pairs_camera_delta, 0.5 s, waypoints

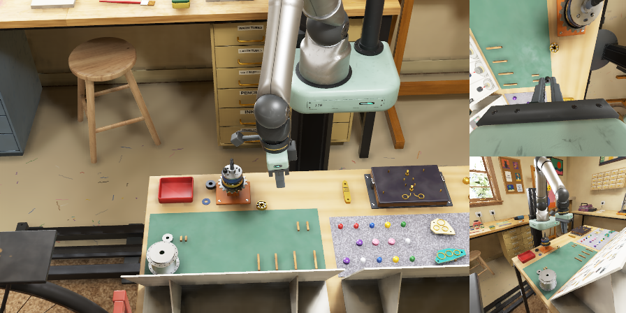R 110 57 1544, 13 70 70, -2 -71 71, 11. Base. Camera 1266, -3 -70 -71

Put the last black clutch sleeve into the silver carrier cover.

position x=-96 y=-67 z=+31 rotation rx=+0.0 ry=-4.4 rz=+4.4 grip=-3
